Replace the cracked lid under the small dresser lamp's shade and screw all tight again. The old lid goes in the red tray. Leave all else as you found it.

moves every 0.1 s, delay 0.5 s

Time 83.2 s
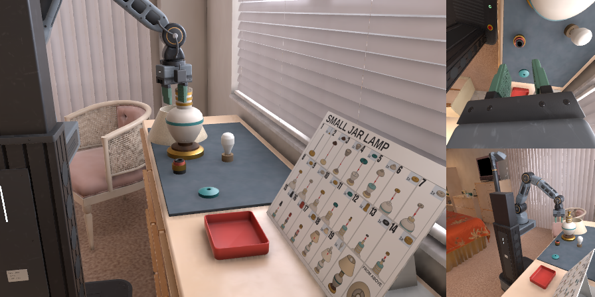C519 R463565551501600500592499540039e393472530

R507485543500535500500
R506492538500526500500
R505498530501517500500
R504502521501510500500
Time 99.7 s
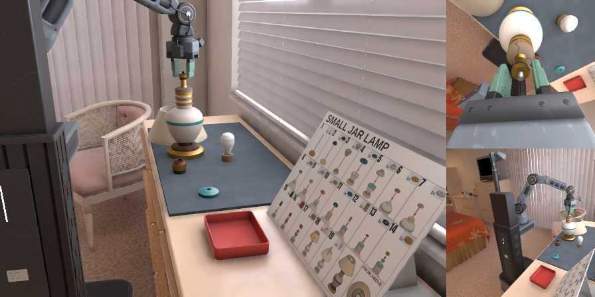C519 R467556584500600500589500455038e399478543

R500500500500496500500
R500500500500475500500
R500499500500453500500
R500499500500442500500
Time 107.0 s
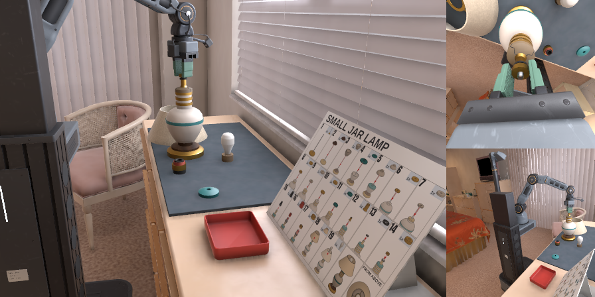C519 R467555584500600500571500430029e399478543

R500500500500440500500
R500500500500440500500
R500500500500439500500
R500500500500439500500
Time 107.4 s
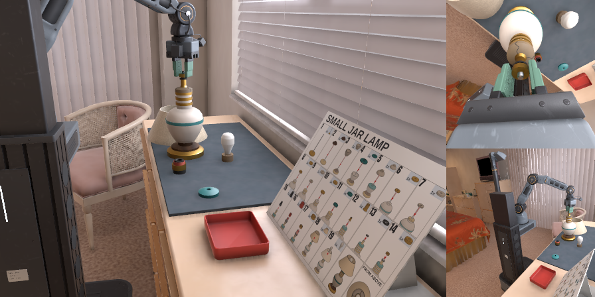C519 R467555584500600500598500480029e399478543

R500500500501440500500
R499500500500440500500
R499500500500440500500
R499500500500440500500
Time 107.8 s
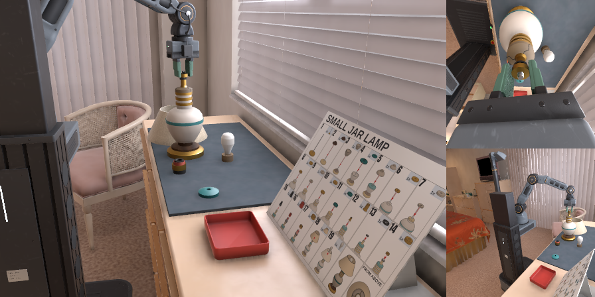C519 R467555584500600500576500565029e399478543

R499500499500441500500
R499500499500440500500
R499500499500440500500
R499500499500440501500
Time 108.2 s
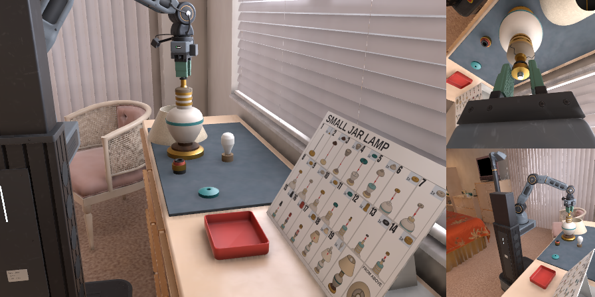C519 R467555584500600500496500600029e398478543

R500500499500440501500
R500500499500440500500
R500500499500441500500
R500500499500440500500
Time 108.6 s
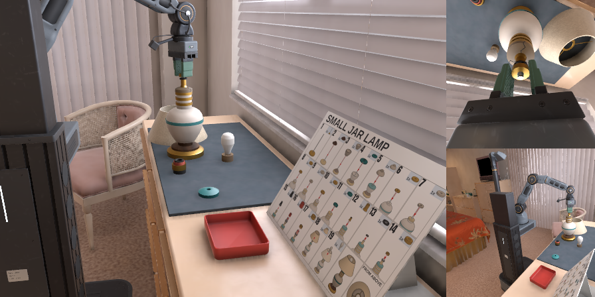C519 R467555584501600500420500559029e398478543

R500500499500440500500
R500500499500440500500
R500500499500440500500
R500500499500440500500
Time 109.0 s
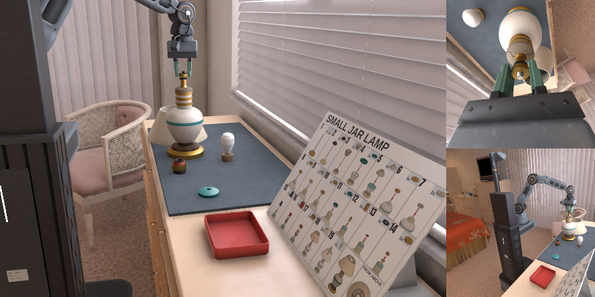C519 R467555584500600500403500474029e398478543

R500500499500440500500
R500500499500445500500
R500500500500465500500
R500500500500487500500
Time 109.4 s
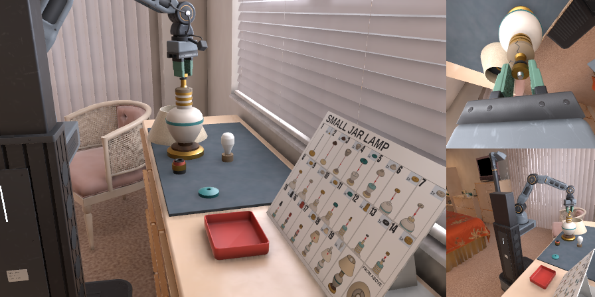C519 R467555584500600500460500408029e398478543

hold
hold
R500500500500500500510
R500500500500500500509
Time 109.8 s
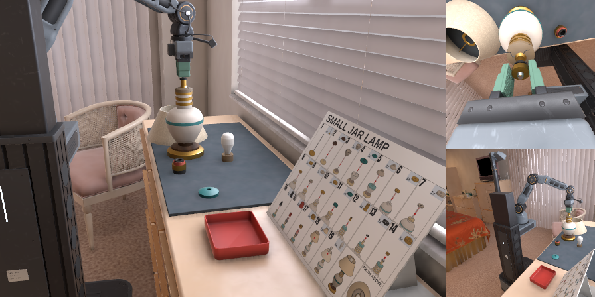C519 R467555584500600500533500405029e398478543

hold
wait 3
R500500500500503500500
R500500500500521500500
R500500500500541500500
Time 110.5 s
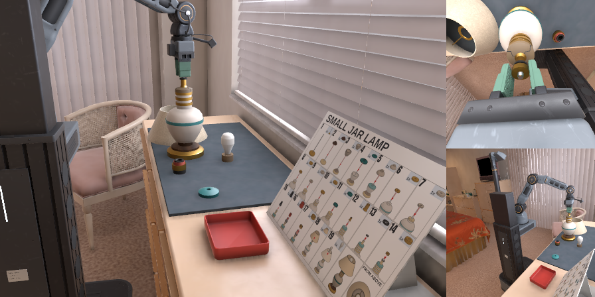C519 R467555584500600500534500406035e398478543

R500499500500550500500
R500499500500551500500
R500500500500552500500
R500500500500552500500
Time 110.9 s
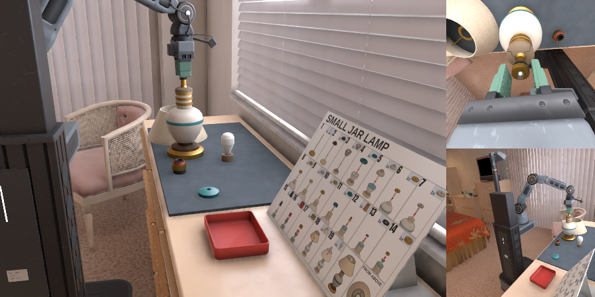C519 R467555584500600500529500404038e398478543

R500500500500552500500
R500500500500551500500
R500500500500551500500
R500500500500552501500
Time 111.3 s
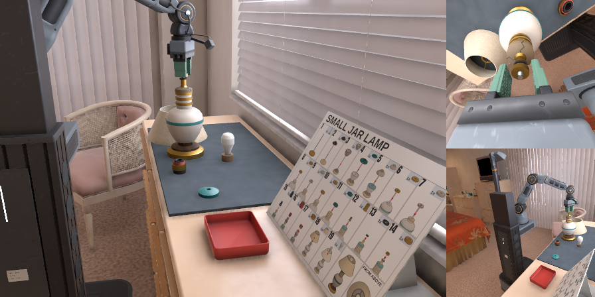C519 R467555584500600500457500409038e398477543

R500500500500552501500
R500500500500552500500
R500500500499551500500
R500500500500547500500
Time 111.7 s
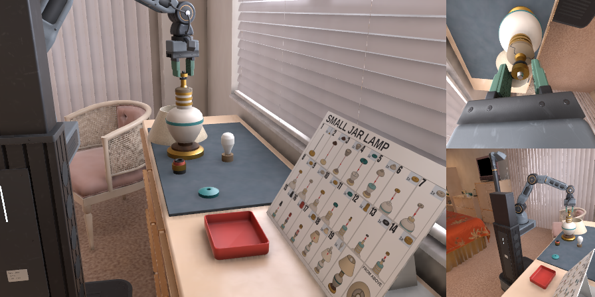C519 R467555584500600500406500465038e398477543

R500500500500529500500
R500500500500511500500
R500500500
R500500500500499500482
